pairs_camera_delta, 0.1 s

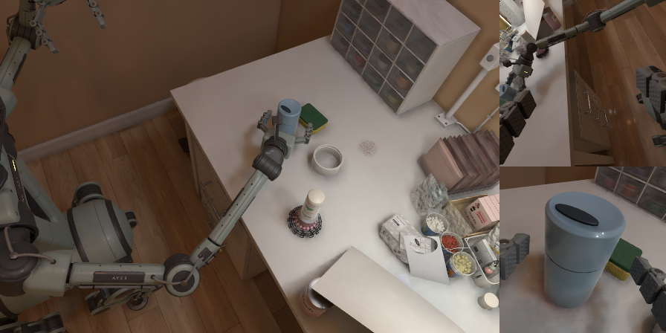R 121 -145 1111, 31 -59 74, 94 32 -14, 116. L -407 -304 869, 49 87 9, -86 50 -7, 116. Camera 942, 5 -52 -86

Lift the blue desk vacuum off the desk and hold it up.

R: position x=+1 y=-2 z=+2 rotation rx=+0.1 ry=+0.4 rz=-0.3 | L: rotation rx=-0.1 ry=+0.0 rz=+0.0
